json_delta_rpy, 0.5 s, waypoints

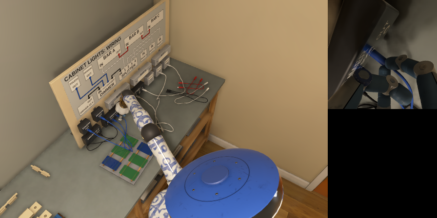R 716 -267 52, 37 3 -93, -93 -4 -37, 19, tips 0 28 101, 7 10 143, -8 9 144. Base. Camera -129 461 1360, 37 -54 -76, -83 -56 0

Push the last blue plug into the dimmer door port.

{"arm": {"position": {"x": 6.8, "y": 1.1, "z": -0.5}, "rotation": {"roll": 0.0, "pitch": -0.6, "yaw": 0.0}, "grip": 0.23, "thumb": {"thumb_x": 0.0, "thumb_y": 0.2, "thumb_z": 0.6}, "index": {"index_x": 11.8, "index_y": 4.2, "index_z": 0.6}, "middle": {"middle_x": -9.8, "middle_y": 2.8, "middle_z": 0.7}}, "base": {"forward": 0.1, "left": 0.3, "turn_left": 0.0}}
